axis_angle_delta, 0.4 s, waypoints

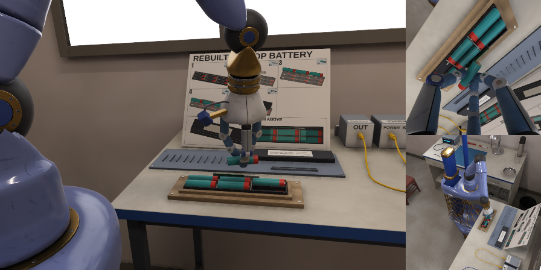R 408 -241 71, 21 8 -97, 92 31 23, 9, tips 0 -23 147, 6 5 147, -6 5 146. Base. Camera -195 -334 315, 91 27 -31, 26 -96 -5

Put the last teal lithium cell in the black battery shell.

position: -2.9 -5.6 -2.0; rotation: -0.01 -0.03 -1.00 14.8; gripper: 0.1; thumb: 0.0 1.4 -0.6; index: -1.3 -1.0 -0.9; middle: 1.1 -0.8 -0.8
base: 0.0 0.0 0.0
